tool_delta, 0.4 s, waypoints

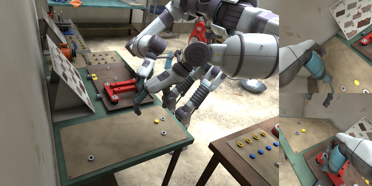R 83 541 825, 0 100 0, -58 -1 -81, 11, tips 24 35 134, 26 78 136, 9 54 86. L 100 433 538, 0 100 0, 93 0 36, 97, tips 22 0 153, 33 -117 155, 9 -116 155. Base. Camera 608, 7 57 82, 99 -12 0

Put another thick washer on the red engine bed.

R503499505500500500497t500502499i500497499m500500500 L500500500t500500500i500500500m500500500
